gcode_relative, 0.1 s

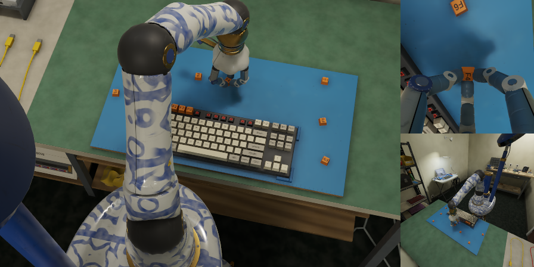R 513 -55 915, 0 0 -100, 64 -77 0, 9, tips 0 -14 146, 14 9 146, -6 4 146. Base. Camera -255 -189 2132, 44 13 -89, 22 -97 -3

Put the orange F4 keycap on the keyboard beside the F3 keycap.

G91 G1 X-21.7 Y12.8 Z5.4 A0.0 B0.0 C4.3 S0.0
